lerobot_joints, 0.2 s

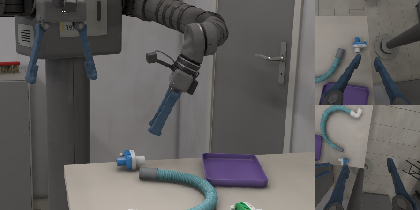R joints 91 54 -77 92 139 -131 95, 553 -339 1058, 0 0 -100, -16 -99 0, 124. L joints 77 10 -82 66 -112 102 -108, 541 -58 903, -29 -31 -91, -76 65 2, 44. Camera 1526 -897 1240, -74 63 -21, 65 76 2
{"right_j1.pos": 91.1, "right_j2.pos": 53.5, "right_j3.pos": -77.0, "right_j4.pos": 92.2, "right_j5.pos": 138.6, "right_j6.pos": -130.7, "right_j7.pos": 95.4, "right_grip.pos": 100, "left_j1.pos": 76.8, "left_j2.pos": 10.0, "left_j3.pos": -81.9, "left_j4.pos": 65.9, "left_j5.pos": -111.5, "left_j6.pos": 102.5, "left_j7.pos": -108.3, "left_grip.pos": 35}

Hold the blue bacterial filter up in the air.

{"right_j1.pos": 91.1, "right_j2.pos": 53.6, "right_j3.pos": -77.0, "right_j4.pos": 92.2, "right_j5.pos": 138.7, "right_j6.pos": -130.7, "right_j7.pos": 95.3, "right_grip.pos": 100, "left_j1.pos": 72.4, "left_j2.pos": 7.0, "left_j3.pos": -77.9, "left_j4.pos": 58.9, "left_j5.pos": -111.4, "left_j6.pos": 96.2, "left_j7.pos": -101.5, "left_grip.pos": 35}
